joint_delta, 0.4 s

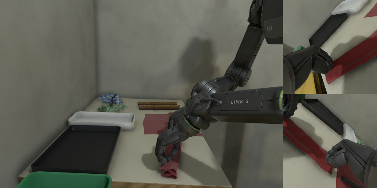R joints 9 12 -51 93 -18 -69 65, 425 -30 35, 0 3 -100, 99 -14 0, 0, tips 13 39 101, 17 47 104, 3 45 103, -10 49 102, -23 50 92. L joints 25 38 -65 93 8 -49 60, 473 146 36, 0 -3 -100, -99 13 0, 0, tips 13 -36 102, 17 -46 105, 3 -46 104, -10 -49 102, -23 -50 92. Torso joints 935. Base. Camera 529 714 373, 5 -97 -24, -100 -6 2

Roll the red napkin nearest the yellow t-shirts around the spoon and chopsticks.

R500499500496499503501506t500491504i501502501m500504502r500500500l500500500 L498499500496495503501506t500506502i500498500m500498501r500500500l500500500 B500500500
